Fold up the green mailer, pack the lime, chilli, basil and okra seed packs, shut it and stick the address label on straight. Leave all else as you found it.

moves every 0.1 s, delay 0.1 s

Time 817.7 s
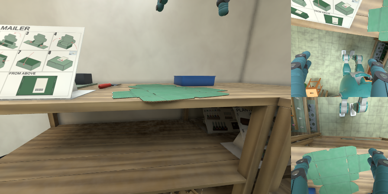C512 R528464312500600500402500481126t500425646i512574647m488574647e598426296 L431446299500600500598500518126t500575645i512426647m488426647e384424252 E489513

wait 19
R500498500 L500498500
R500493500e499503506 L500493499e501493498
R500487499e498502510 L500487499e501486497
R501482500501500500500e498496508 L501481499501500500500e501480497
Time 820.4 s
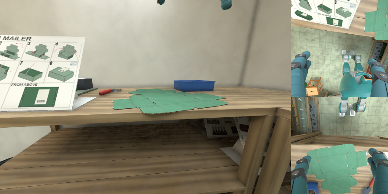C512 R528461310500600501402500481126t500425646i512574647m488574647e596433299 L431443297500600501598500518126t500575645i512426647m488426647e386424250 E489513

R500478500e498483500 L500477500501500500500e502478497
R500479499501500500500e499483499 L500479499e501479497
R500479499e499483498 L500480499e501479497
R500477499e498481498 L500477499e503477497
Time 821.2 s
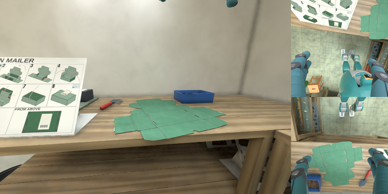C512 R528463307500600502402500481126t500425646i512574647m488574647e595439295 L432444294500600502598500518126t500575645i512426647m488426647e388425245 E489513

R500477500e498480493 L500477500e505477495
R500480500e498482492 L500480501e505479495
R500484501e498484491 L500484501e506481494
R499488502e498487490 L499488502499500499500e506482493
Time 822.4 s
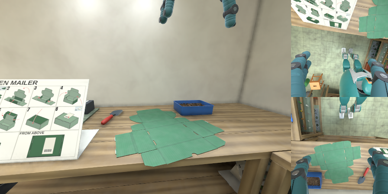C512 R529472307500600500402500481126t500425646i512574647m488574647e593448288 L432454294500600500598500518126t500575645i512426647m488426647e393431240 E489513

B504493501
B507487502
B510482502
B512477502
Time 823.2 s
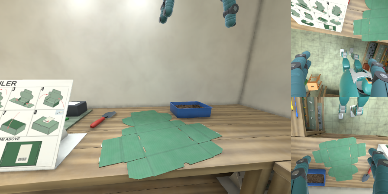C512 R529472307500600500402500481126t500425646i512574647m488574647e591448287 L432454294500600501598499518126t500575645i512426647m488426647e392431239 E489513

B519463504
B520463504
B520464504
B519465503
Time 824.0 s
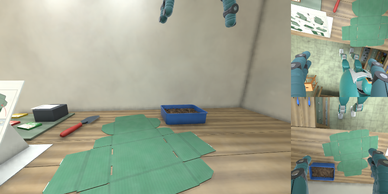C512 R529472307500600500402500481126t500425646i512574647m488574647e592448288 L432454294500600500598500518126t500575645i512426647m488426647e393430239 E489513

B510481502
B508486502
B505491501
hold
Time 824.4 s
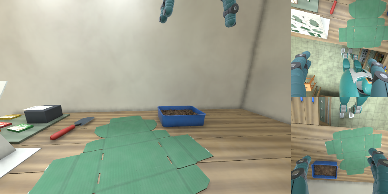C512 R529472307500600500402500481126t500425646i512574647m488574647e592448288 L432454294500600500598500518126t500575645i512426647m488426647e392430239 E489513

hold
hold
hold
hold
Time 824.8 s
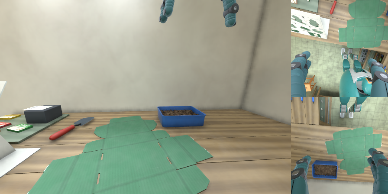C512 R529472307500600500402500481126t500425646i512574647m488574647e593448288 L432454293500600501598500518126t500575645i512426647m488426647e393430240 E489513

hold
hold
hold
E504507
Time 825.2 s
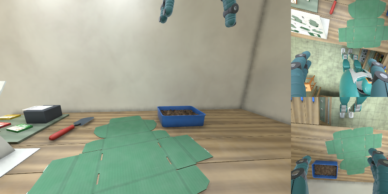C512 R529472307500600500402500481126t500425646i512574647m488574647e593448288 L432454293500600501598500518126t500575645i512426647m488426647e393430239 E489513

E516530
E533561
E546587
E551595
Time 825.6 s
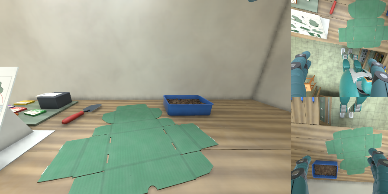C518 R533470305500600500401500487126t500425646i512574647m488574647e596445283 L436451297500600501599500512126t500575645i512426647m488426647e394428245 E492518

R500500500 E543580
E527550
hold
hold
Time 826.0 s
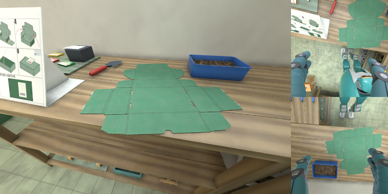C539 R548461299500600500400500506126t500425646i512574647m488574647e605436265 L451442310500600500600500493126t500575645i512426647m488426647e400419267 E504539

hold
hold
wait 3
L501502500
L504504501499501499500
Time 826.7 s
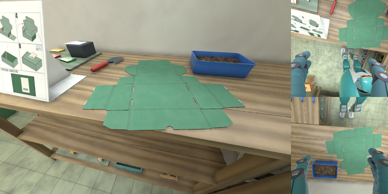C540 R549460299500600500400500507126t500425646i512574647m488574647e606436264 L452442311500600501600500492126t500575645i512426647m488426647e400418268 E504540

L508507501498502497500
L511510502498503495500e501501502
L514514502497504494500e500503502
L518516501496504493500e501504503
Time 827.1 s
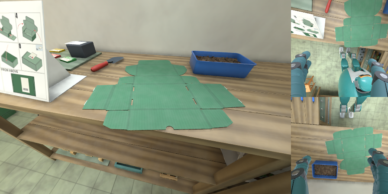C540 R549460299500600500400500507126t500425646i512574647m488574647e606436264 L456445311505600498599494489126t500575645i512426647m488426647e401419269 E504540

L522520501495504492500e503504505
L525523501495505490500e502505505
L527525501494505488500e501508506
L529525500494504486500e501508506
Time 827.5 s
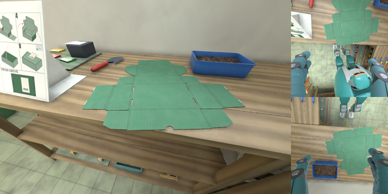C540 R549460299500600500400500507126t500425646i512574647m488574647e606436265 L466455311518598489597481483126t500575645i512426647m488426647e401421271 E504540

L531527499493502485500e501510507
L533529498492501484500e502511508
L535529499492500483500e502512508
L535529500492498483500e502512508
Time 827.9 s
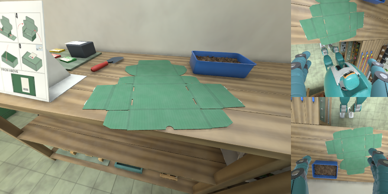C540 R549460299500600500400500507126t500425646i512574647m488574647e606436264 L478465311535591479590461482126t500575645i512426647m488426647e402425274 E504540

L535531502492495482500e502513508
L534532504492492482500e501515508
L532531507492489482500e501515507
L528535510492486484500e501517508
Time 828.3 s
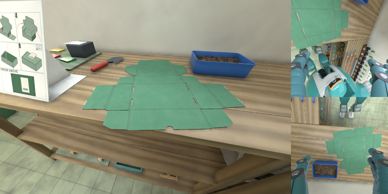C540 R549460299500600500400500507126t500425646i512574647m488574647e606436264 L496479312562574472576435496126t500575645i512426647m488426647e404431278 E504540

L524538515493483486500e501517507
L519544519493480488500e501519507
L512547522493476491500e500519506
L508543526492472493500e500517505
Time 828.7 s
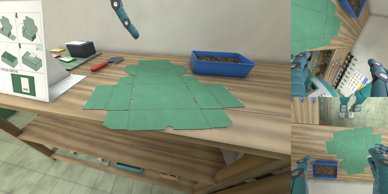C540 R549460299500600500400500507126t500425646i512574647m488574647e606436264 L506496319581557484559423523126t500575645i512426647m488426647e405439282 E504540

L510523530488467491500e500513504
L515495535483463488500e500507502
L515478537478462486500e501503501
L510474536476463485500e501500500
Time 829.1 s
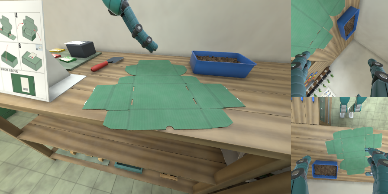C540 R549460299500600500400500507126t500425646i512574647m488574647e606436265 L512501333588544516526425561126t500575645i512426647m488426647e405444283 E504540

L503481533473464486500
L497491527471465488500
L493497521471466490500e500503501
L490505515469468492500e500504501
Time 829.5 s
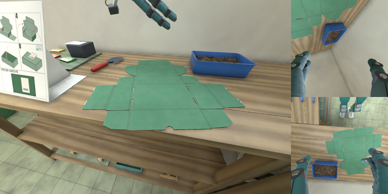C540 R549460299500600500400500507126t500425646i512574647m488574647e606436264 L512495347580540545473458586126t500575645i512426647m488426647e406444284 E504540

L488510509469471493500
L490511506470473493500e503504503
L493511504470475493500e506506504
L496511502471478493500e508506505
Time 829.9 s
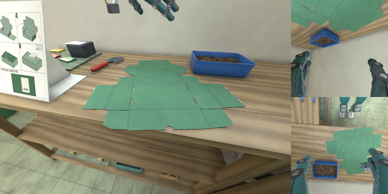C540 R549460299500600500400500507126t500425646i512574647m488574647e606436265 L508498351566553554439496579126t500575645i512426647m488426647e407445285 E504540

L499508498472481493500e508504504
L501511492471483494500e508507505
L502508487471484495500e508506504
L496512484471485499500e507507504
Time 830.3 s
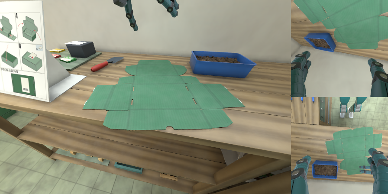C540 R549460299500600500400500507126t500425646i512574647m488574647e606436264 L507504349556571543419536547126t500575645i512426647m488426647e410448286 E504540

L485517486476488505500e504508503
L475521490481491511500e502509503
L470519493486493513500e500508502
L470518493488494513500e500508501
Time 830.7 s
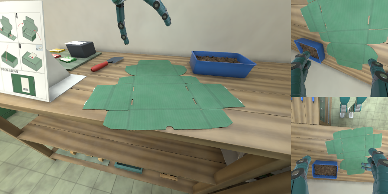C540 R549460299500600500400500507126t500425646i512574647m488574647e606436264 L499511344543587525410539518126t500575645i512426647m488426647e412451288 E504540

L471514492489495512500e500506500
L474512491490495511500e500506500
L476511491490496510500e500506501
L480508492491497509500e500505501
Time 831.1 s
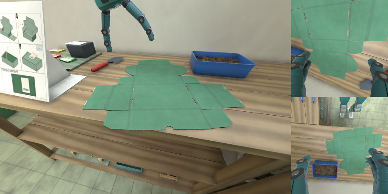C540 R549460299500600500400500507126t500425646i512574647m488574647e606436264 L487518340526596513403525506126t500575645i512426647m488426647e411455288 E504540

L483506493493497507500e500504501
L485504493494497506500e500503500
L487503494495498505500e501502500
L491502495496499504500e501502500
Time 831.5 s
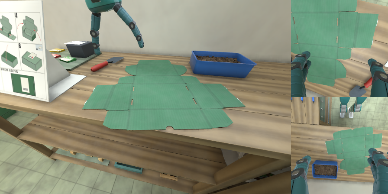C540 R549460299500600500400500507126t500425646i512574647m488574647e606436264 L479520336516599504401516499126t500575645i512426647m488426647e411456288 E504540

L494503497497499503500
L497502499
hold
hold
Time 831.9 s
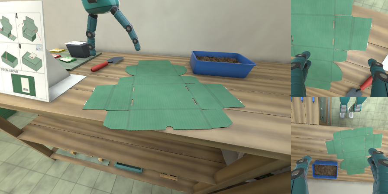C540 R549460299500600500400500507126t500425646i512574647m488574647e606436264 L477521335512599501401512498126t500575645i512426647m488426647e411457288 E504540

hold
hold
R501514508t500505500i500495500m500495500e504501497 L499505502t500495500i500505500m500505500
R503528516500499501500t500512500i500488500m500488500e507500495 L499510504t500488500i500512500m500512500
R505535519e508500494 L499513505t500488500i500512500m500512500
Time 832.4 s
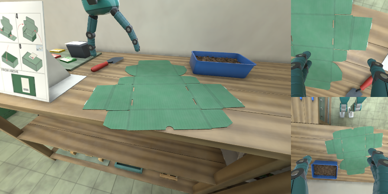C540 R549463300500600500400500507126t500426646i512573647m488573647e606436264 L477522335513599501401513498126t500574646i512427647m488427647e411457288 E504540

R505534519500499502500t500510499i500489499m500489499e506501496 L499513505t500490500i500511500m500511500
R504532518t500507500i500489500m500489500e504506499 L498510505500500500500t500493500i500511500m500511500
R504533519500499502500t500506500i500489500m500489500e502513503 L498513504t500494500i500511500m500511500
R504533519t500505500i500488500m500488500 L498512505t500495500i500511500m500511500
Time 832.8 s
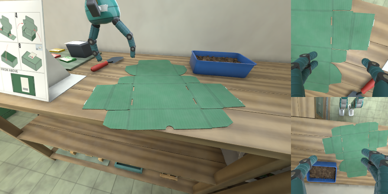C540 R551479309498600500400498505099t500440646i512556647m488556647e609437263 L476528338512599500401512498098t500560646i512444647m488444647e412460289 E504540

R504534519501499501500t500506499i500489498m500489498 L498512505t500494500i500511499m500511499
R504534519501499502500t500507500i500489494m500489494 L499513504t500493500i500511495m500511495
R504533519t500508500i500488488m500488488 L499512505t500492499i500512490m500512490
R504533519500500501500t500509499i500487486m500487486 L499512505t500491499i500513485m500513485
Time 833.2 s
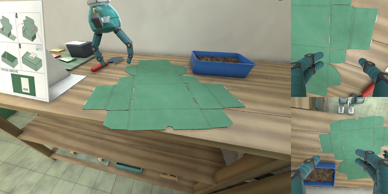C540 R552492316496600500400496504080t500447645i512544645m488544645e609445265 L475533339512599500401512498080t500554646i512456646m488456646e413463289 E504540

R504533519500499501500t500509495i500489489m500489489 L498512505t500491496i500511488m500511488
R504533519t500509492i500496494m500496494 L498512505t500491492i500503493m500503493
R504533518501499502500t500510489i500497498m500497498 L499512505t500491490i500503498m500503498
R505534519t500512488 L499513504t500488487i500502499m500502499
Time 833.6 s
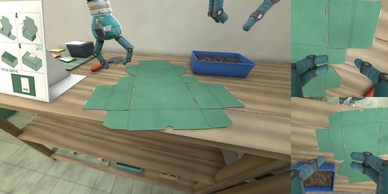C540 R554508325494600500400494503054t500459640i512530631m488530631e607453268 L474538342512599500401512498054t500541641i512469631m488469631e415467289 E504540

R505534519500499501500t500510494 L499513504t500490493i500501500m500501500
R504534519500499501500t500506501i500494498m500494498 L499512504t500495501i500505499m500505499
R503534518t500497503i500499500m500499500 L499513503t500505504i500501500m500501500
R504533519501499502500t500499497 L499513503t500501497
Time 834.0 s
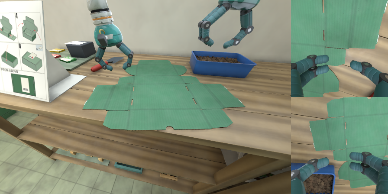C540 R556523333492600499400492501040t500470633i512527630m488527630e604461271 L474544344512599500401512498041t500531633i512472631m488472631e417470290 E504540

R504533519t500501495 L499513502t500498495
R504533518t500503496 L500512502
R504534518500499501500i500497499m500497499 L500513502i500503499m500503499
R504534516501499502500i500501500m500501500 L499513502t500498499i500499500m500499500
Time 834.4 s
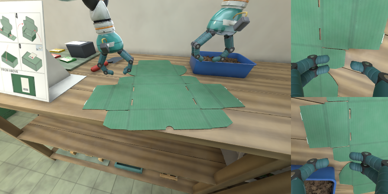C540 R558537341490600499400490500040t500470629i512527630m488527630e598470275 L474549345512599500401512498041t500530630i512472631m488472631e418473290 E504540

R503536513 L500513501t500499500i500499500m500499500
R501536509501500501500 L501512500i500499501m500499501
R500533505500499501500 L500510500
R500520502 L499506500
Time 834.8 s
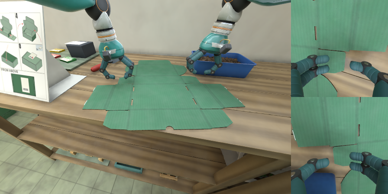C540 R559552346488599499401488499040t500471629i512528630m488528630e591479277 L474555345512599500401512498040t500529630i512472631m488472631e420477290 E504540

L500502500
hold
hold
R500505501 L500502501
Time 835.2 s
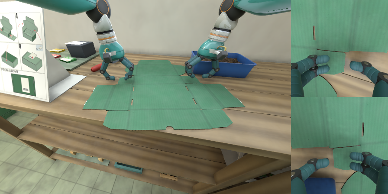C540 R559556346488599499401488498041t500471629i512528630m488528630e588482277 L474556345512599500401512498040t500529630i512472631m488472631e420478290 E504540

R500510502 L500505503
R499512501 L501509503
R499511501 L502511501e507503501
R499507500 L501508500e505501501
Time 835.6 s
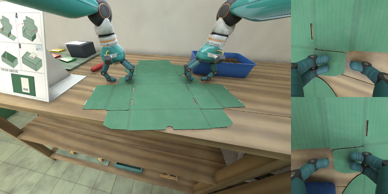C540 R559559347488599499401488498041t500471629i512528630m488528630e587483277 L474559346512599500401512498040t500529630i512472631m488472631e421479290 E504540

Le502501501
hold
hold
R495503500t500499502 L505503500
R492503500 L509503500t500501502
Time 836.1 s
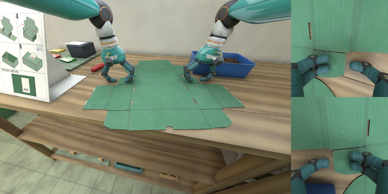C540 R559560347489599500401489498040t500471628i512528630m488528630e585484278 L474559346512599500401512498039t500529628i512472631m488472631e423479290 E504540

R489503500e498498502 L511504500
R489502499t500500502e499498502 L510503500
R492497499t500500502e501497500 L507498499
R494492498t500501502 L505493499499501499500t500499503
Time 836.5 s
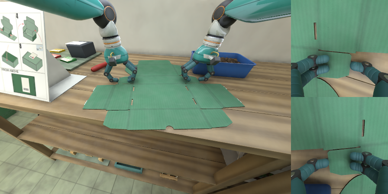C540 R556560347489599500401489498041t500470629i512528630m488528630e584483279 L477559346511599500401511498041t500530629i512472631m488472631e425479291 E504540

R492492490500503501500t500503501 L500493496500503499500
R489494480500505501500t500504500 L495495493500505499500t500496500
R488498474500506501500t500505499 L492497490500507499500t500495499
R488499475500506501500t500506498 L493498491500507499500t500494498
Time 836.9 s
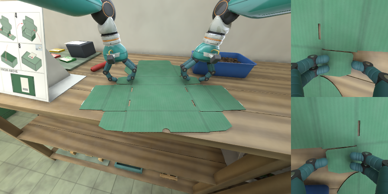C540 R554557343489599500401489502044t500467632i512528630m488528630e590481276 L476557345511599500401511501043t500533632i512472631m488472631e422478290 E504540

R490494484 L498494495t500494497
R491487494t500507497 L504488497t500493497
R489483499 L510483498t500493496
R487483500t500508497 L512483498t500492496
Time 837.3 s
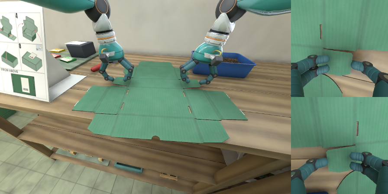C540 R551556336488599501401488507043t500468632i512528630m488528630e596480274 L474555342511599499401511507043t500532632i512472631m488472631e418476290 E504540

R489490499 L511489498
R492497499t500509497 Lt500492497
Rt500509497 Lt500492498
hold
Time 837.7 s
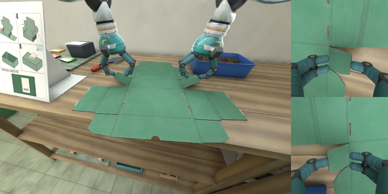C540 R549550336489599501401489507042t500469630i512528630m488528630e596478275 L476549342511599499401511507041t500530629i512472631m488472631e419473290 E504540

R494502499500500501500
Rt500508499 L506502499
Lt500493499
R494502500t500507500 L506502500t500493500
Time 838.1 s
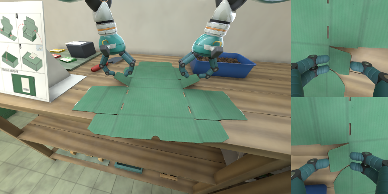C540 R549550336489599501401489508040t500471628i512528630m488528630e596478275 L476549342511599499401511507040t500529628i512472631m488472631e419473290 E504540

R494502503 L506502502 B497500500
R494502507 L507502506 B493501500
R494502510t500507500 L508501509t500492500 B490501500
R494502512t500507501 L507501510 B488501499
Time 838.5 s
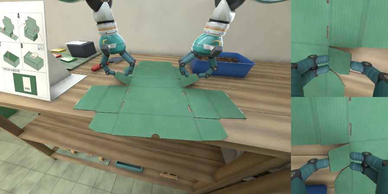C540 R549550338489599501401489508040t500471628i512528630m488528630e595478276 L476549344511599499401511507040t500530629i512472631m488472631e420474291 E504540

R494503512 L507502511 B488500499
R494503509 L508502509 B490500500
R494503506t500507500 L508503506 B492500500
R493504503 L507503502
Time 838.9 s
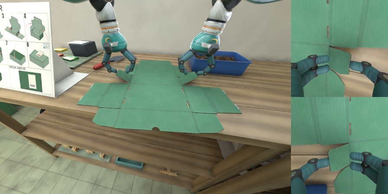C540 R550550343489599501401489508040t500471630i512528630m488528630e590478278 L476549349511599499401511507040t500529630i512472631m488472631e425475292 E504540

hold
hold
R487495500500499509500t500507499 L513495499499501491500
R481487501501499517500 L520488498498501483500
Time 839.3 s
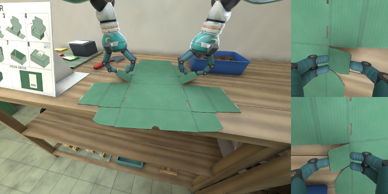C540 R549550343488599501401488508041t500470630i512528630m488528630e589478278 L476549349511599499401512507040t500529630i512472631m488472631e426475292 E504540

R477487501501499521500 L524487498498501479500
R478493501501499521500 L524493498498501480500
R479501501501500519500t500501502 L522502498498501481500t500499502
R480508501501500517500t500496503 L521508498499501483500t500503504
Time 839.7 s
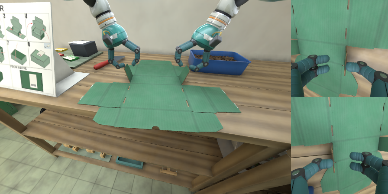C540 R541543344461592503408461506031t500480626i512528630m488528630e594481275 L485543349538592497408538508030t500519625i512472631m488472631e421477290 E504540

R481512501500500511500t500493505 L519512498499500489500t500507505
R482508502t500493503 L518507500t500506503
R482510501501500503500t500494502 L518510499500500497500t500506502
R482517500500500504500 L518517497499500496500t500505501
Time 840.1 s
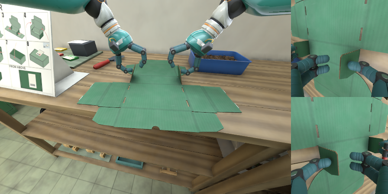C540 R532547344450586504414450506038t500473630i512528630m488528630e592486274 L493546348550587496414550507037t500526630i512472631m488472631e422483289 E504540

R486519501500500505500t500497500 L514519498499500495500
R489516501500500504500 L511517499500500495500t500503500
R494512500t500498500 L506511500
R498505500 L502504500500500500500
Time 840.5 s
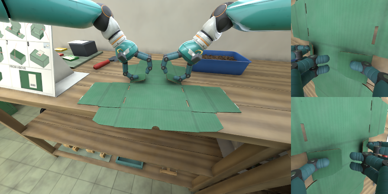C540 R527553345445583504417445506041t500470630i512528630m488528630e587491274 L499553347555583495417555507040t500530630i512472631m488472631e426489288 E504540

R504494499500500497500t500499500 L496495500500500504500t500501500e498490503
R511483499500499493500 L489485500501501507500
R523477498502496489500e515475502 L477477501503504510500
R530479495503493488500t500501499 L469479499504507511500t500503500i500496500m500496500
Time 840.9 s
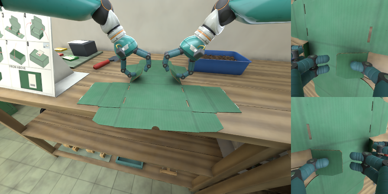C540 R529550344449586504414449505042t500469630i512528630m488528630e589489275 L497549347550586496414551508041t500531630i512472631m488472631e425485289 E504540

R522478495502494492500 L477482499503506508500t500506506i500488511m500488511
R508475496 L491484499501504503500t500513513i500484514m500484514
R500474493501495497500t500501500 L498483498502507501500t500517514i500482513m500482513
R497478487504491495500 L500484496503511502500
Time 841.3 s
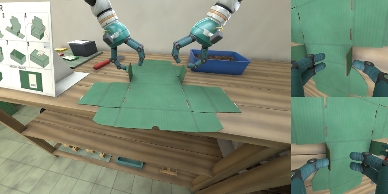C540 R537538342460591503409460497041t500470629i512528630m488528630e595480274 L488540347540592496410540518064t500540639i512459642m488459642e420478290 E504540

R492486479506487493500 L502484495504515503500
R490494474506485492500 L505486494504517503500i500498501m500498501
R489500471506484492500 L510491494504518502500
R488502471507484492500e508492497 L514495495505518502500t500501500e513493504
